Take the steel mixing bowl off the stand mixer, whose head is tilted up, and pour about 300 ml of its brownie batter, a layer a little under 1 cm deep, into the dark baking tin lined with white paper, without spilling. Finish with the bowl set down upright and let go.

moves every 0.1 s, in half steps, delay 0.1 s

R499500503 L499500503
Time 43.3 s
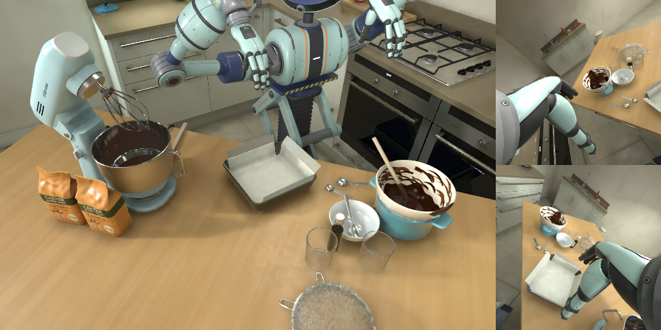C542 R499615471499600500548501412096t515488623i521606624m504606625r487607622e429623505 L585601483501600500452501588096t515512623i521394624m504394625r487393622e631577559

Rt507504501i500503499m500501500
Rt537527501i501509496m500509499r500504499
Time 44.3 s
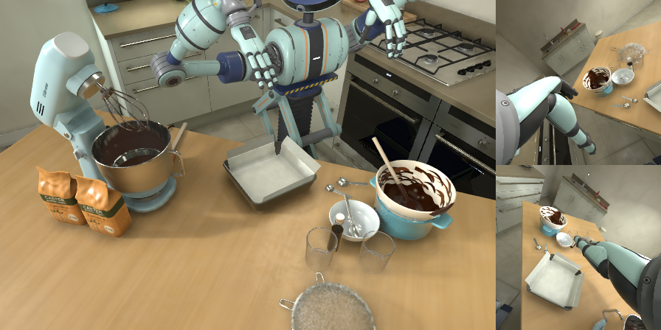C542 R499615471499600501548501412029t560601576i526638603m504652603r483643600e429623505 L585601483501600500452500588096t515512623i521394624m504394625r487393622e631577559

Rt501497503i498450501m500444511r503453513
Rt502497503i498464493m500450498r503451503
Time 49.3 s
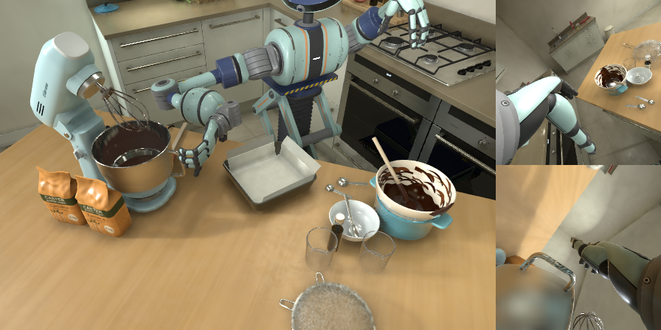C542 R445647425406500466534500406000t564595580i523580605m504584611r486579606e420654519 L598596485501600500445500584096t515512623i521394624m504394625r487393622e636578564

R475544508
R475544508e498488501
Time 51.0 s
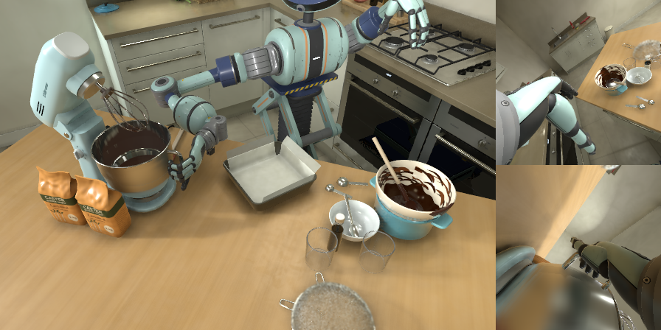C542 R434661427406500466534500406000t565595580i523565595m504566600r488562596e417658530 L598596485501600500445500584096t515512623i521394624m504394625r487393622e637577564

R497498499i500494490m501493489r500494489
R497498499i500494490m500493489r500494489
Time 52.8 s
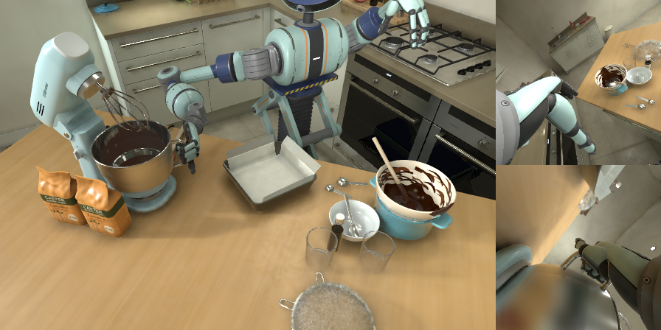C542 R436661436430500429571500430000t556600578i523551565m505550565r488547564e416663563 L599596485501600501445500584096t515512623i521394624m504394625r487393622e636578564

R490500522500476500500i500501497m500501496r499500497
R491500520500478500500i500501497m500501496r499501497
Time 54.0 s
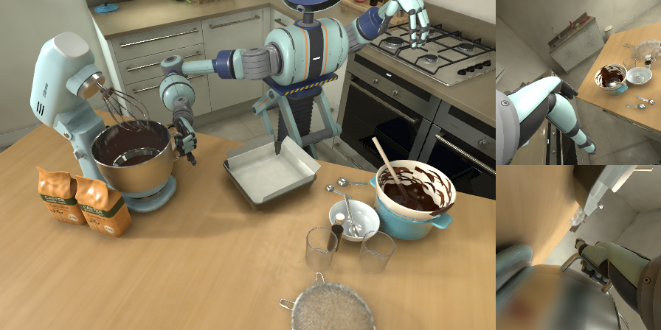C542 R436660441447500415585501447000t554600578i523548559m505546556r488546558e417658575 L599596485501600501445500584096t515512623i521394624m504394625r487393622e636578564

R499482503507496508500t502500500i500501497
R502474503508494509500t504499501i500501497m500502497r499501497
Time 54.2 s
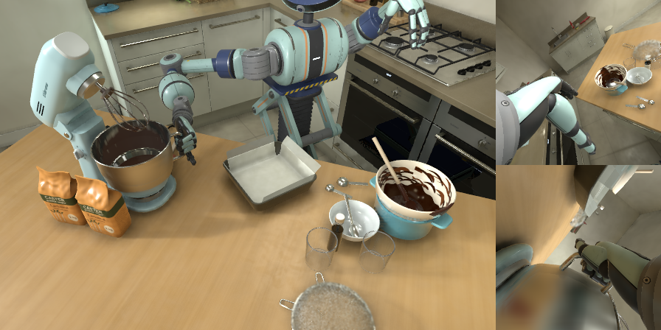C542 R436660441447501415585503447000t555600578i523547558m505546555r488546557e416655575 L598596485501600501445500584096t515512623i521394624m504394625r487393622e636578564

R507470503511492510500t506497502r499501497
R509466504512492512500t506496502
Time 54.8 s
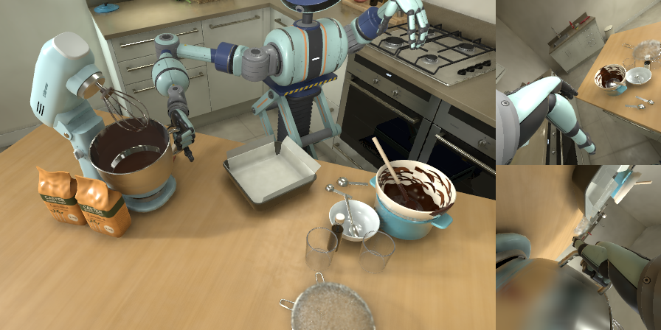C542 R436654439453507412587516454000t562598577i523547556m505545553r488544556e415633573 L598596484502600501445500584096t515512623i521394624m504394625r487393622e636578564

R548464494503500505500r499503496
R552468490502500503500r499503495e493478434
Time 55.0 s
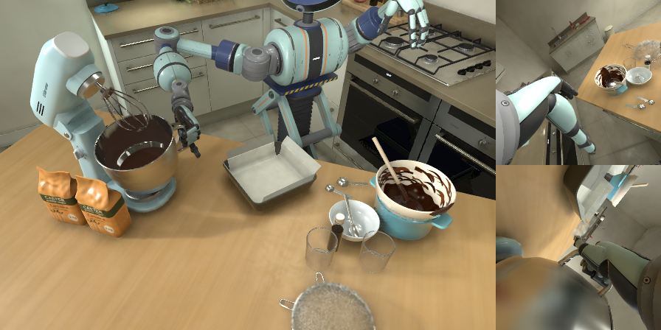C542 R441652439453509412588517455000t562600575i523547557m505545553r488543556e416627571 L598596485501600501445500584096t515512623i521394624m504394625r487393622e636578564

R554472489501502502500e492490425
R560470487500506500500e494490413
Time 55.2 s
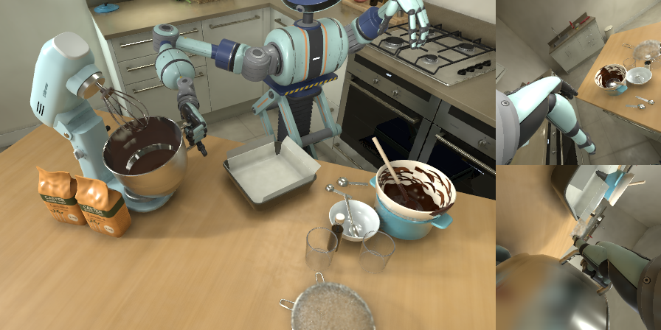C542 R447650437453513412588516455000t564599575i523547557m505545553r488543556e416625567 L598596484501600501445500584096t515512623i521394624m504394625r487393622e637577564

R565468484499508498500e496494400
R572464475499512494500e498506380
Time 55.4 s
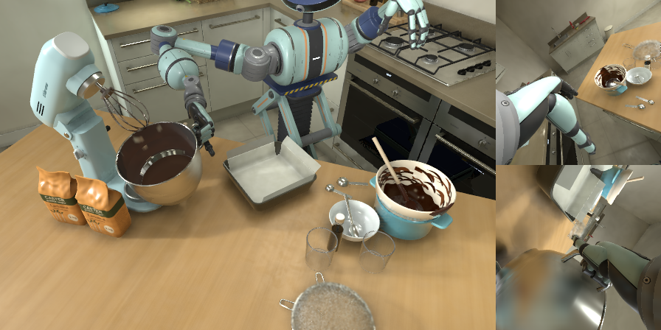C542 R453648435452516414587515454000t566598575i523547557m505545554r488543557e415623561 L598596484501600501445500584096t515512623i521394624m504394625r487393622e637577564

R575462469499516491500
R583458471498516489500
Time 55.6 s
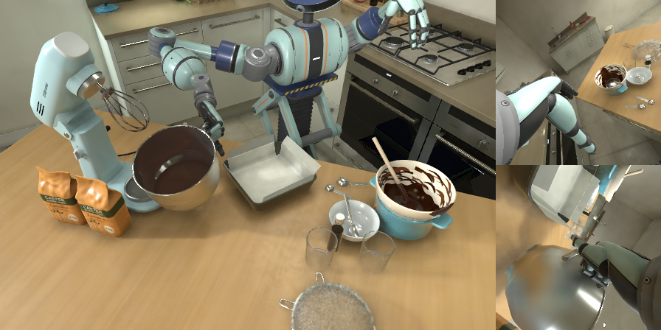C542 R460646432449520416586513451000t568597576i523547557m505545554r488543556e415622552 L598596484501600501445500584096t515512623i521394624m504394625r487393622e637578564

R586452476496514489500
R591444487496514489500
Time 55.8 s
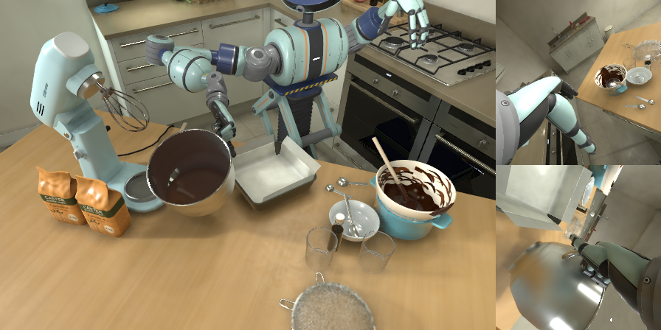C542 R469644428445525420583511446000t569596576i523547557m505545554r488544556e416624539 L598596484501600501445500584096t515512623i521394624m504394625r487393622e636578564

R593440495496514489500
R596438500494512490500
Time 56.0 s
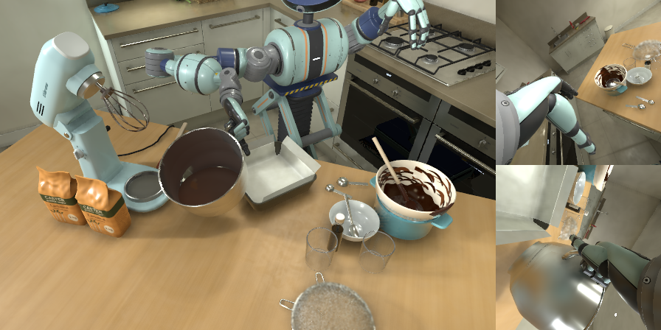C542 R478640426443530424581507442000t569595576i523547557m505545554r488544556e418630525 L598596484501600501445500584096t515512623i521394624m504394625r487393622e636578564

R597440502494510490500e608588330 Le501510486
R596442505494510490500e629570343
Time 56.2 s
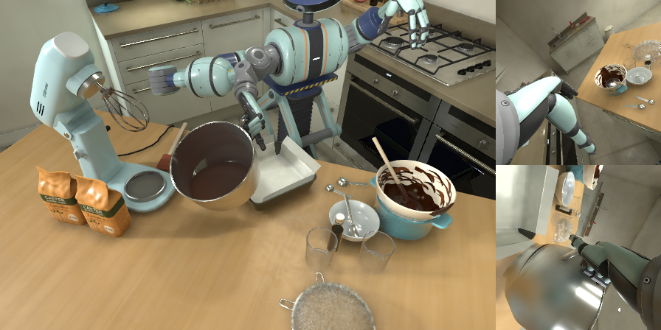C542 R489636425441534427579504439000t569595576i523547557m505545554r488544556e425638508 L598596484501600501445500584096t515512623i521394624m504394625r487393622e636578564

R601440509494510490500 Le500506488
R599446517496508489500
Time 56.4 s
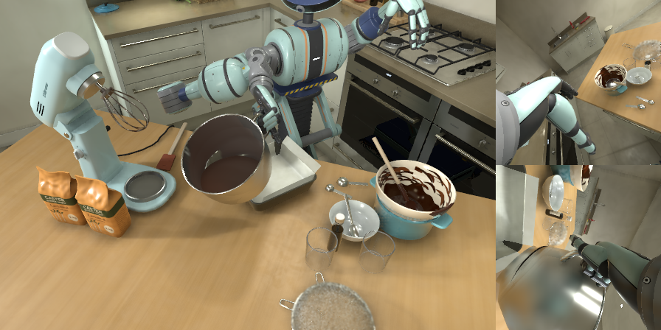C542 R498631424440538429577501436000t569595576i523547556m505545554r488544555e436645493 L598596484501600501445500584096t515512623i521394624m504394625r487393622e636578564

R596454528496506486500
R590468541498502485500
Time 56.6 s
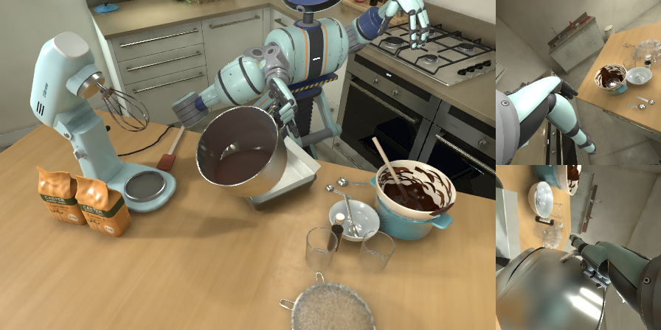C542 R509626425440542431574497433000t569595576i523547556m505545554r488544555e450646481 L598596484501600501445500584096t515512623i521394624m504394625r487393622e636577564

R588472552499498482500
R583478560499496482500e590488464
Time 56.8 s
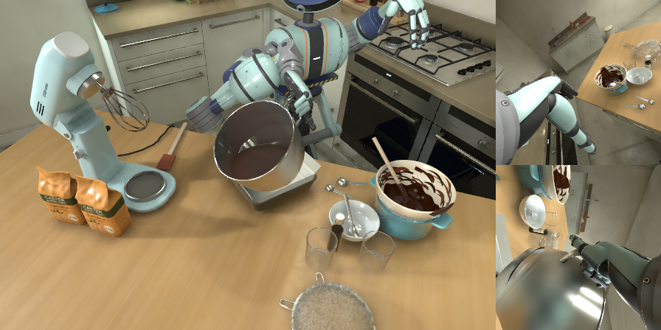C542 R519624428443547433573492432000t569595576i523547556m505545554r488544555e461646475 L598596484501600501445500584096t515512623i521394624m504394625r487393622e636577564

R583480564498496480500e558456479 Le500514484
R581482565500496481500e543422490
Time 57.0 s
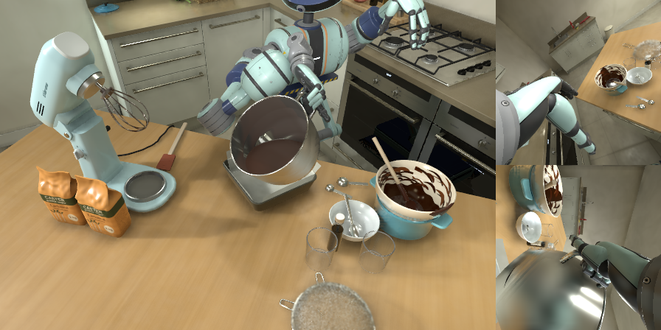C542 R528623434448552432573487433000t569595577i523547556m505545554r488544555e470645471 L598596484501600501445500584096t515512623i521394624m504394625r487393622e636577564

R579480565502496480500e539416495
R572484557501496483500e540432497
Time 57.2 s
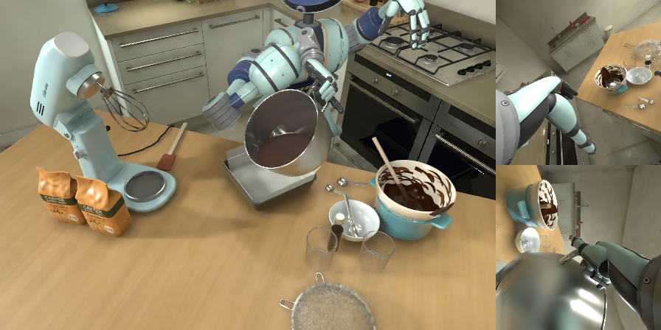C542 R537622439453556432573481434000t569595577i523547556m505545554r488543554e474637470 L599596484501600501445500584096t515512623i521394624m504394625r487393622e636577564

R562486549501496486500e540452497
R544486539501498490500r500502496e533468496
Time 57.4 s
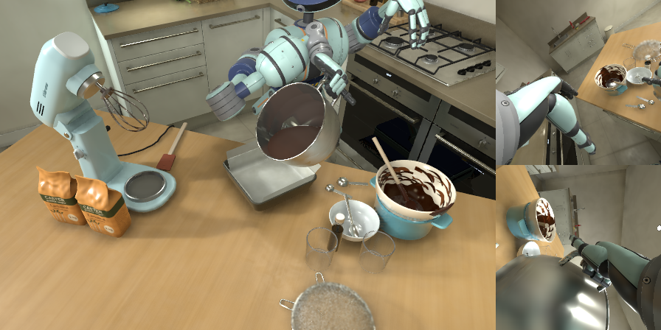C542 R545622445458561432572476435000t569595577i523547556m505545554r488543554e477629470 L598596484501600501445500584096t515512623i521394624m504394625r487393622e636577564

R528488527501498495500e524482497
R513488518e514494496
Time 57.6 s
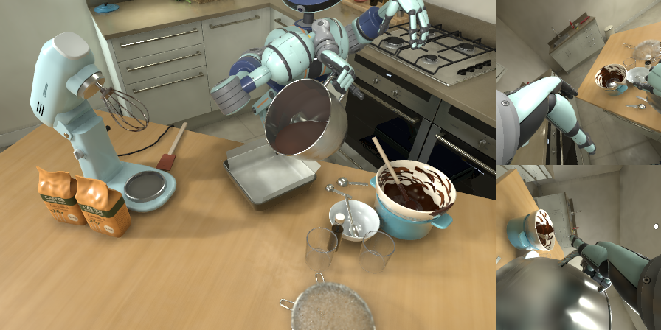C542 R551622448463563432571472435000t569595577i523547556m505545554r488543553e481625470 L599596484501600501445500584096t515512623i521394624m504394625r487393622e636577564

R502490511499500503500e510502497
Re508502498 L497498507
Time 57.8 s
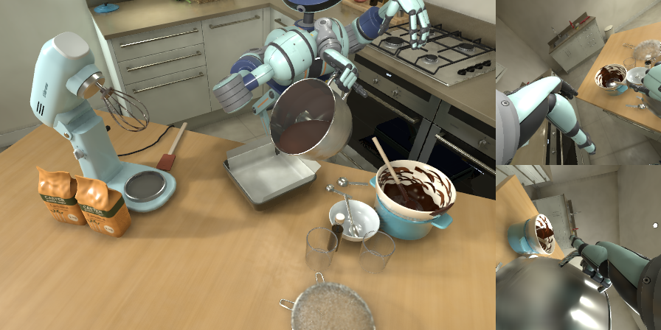C542 R553622450464564432570471435000t569595577i523547556m505545553r488543553e482624470 L599596484501600501445500584096t515512623i521394624m504394625r487393622e636577564

R500490507499500505500
R501488509
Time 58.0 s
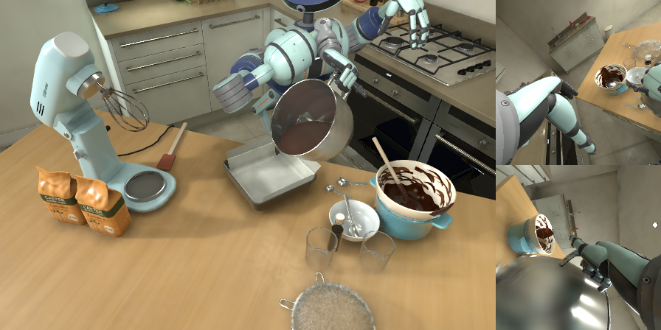C542 R552622449464564432570471435000t569595577i523547556m505545553r488543553e482624470 L598596484501600501445500584096t515512623i521394624m504394625r487393622e636577564

R499488510499500505500
hold
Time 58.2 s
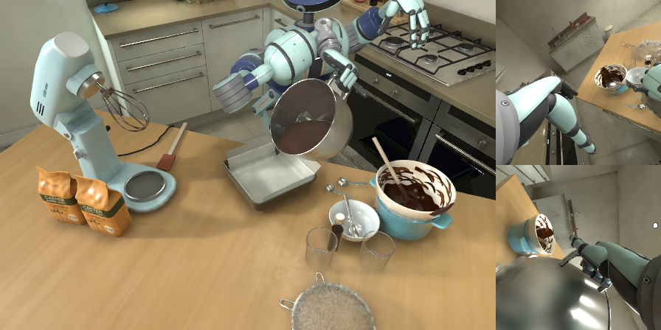C542 R553622449464564432570471435000t569595577i523547556m505545553r488543553e482624470 L598596484501600501445500584096t515512623i521394624m504394625r487393622e636577564

R500490507499500505500
R500490507r499502497
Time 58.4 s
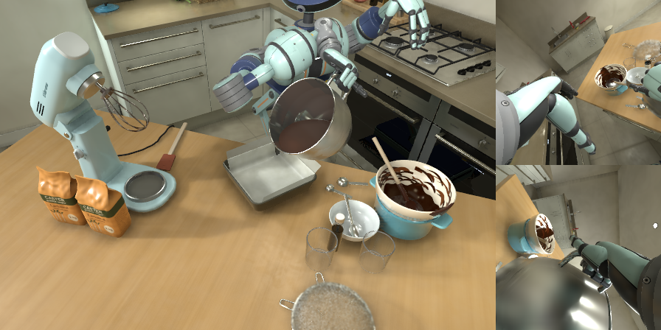C542 R552621450463564432570471435000t569595577i523547556m505545553r488543552e482624470 L598596484501600501445500584096t515512623i521394624m504394625r487393622e636577564

hold
hold
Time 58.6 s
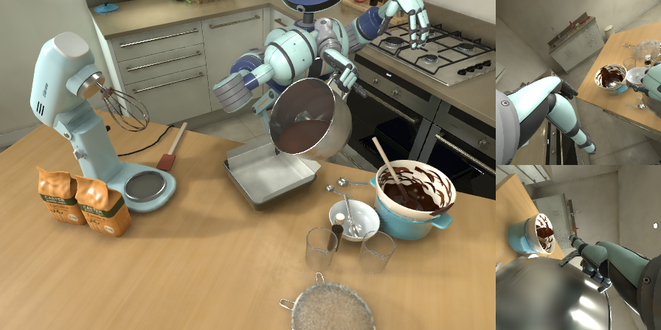C542 R552622449463564432571472435000t569595577i523547556m505545553r488543552e482624470 L598596484501600501445500584096t515512623i521394624m504394625r487393622e636577564

R500488512500502504500e503498498
R497488514499504503500e500488500
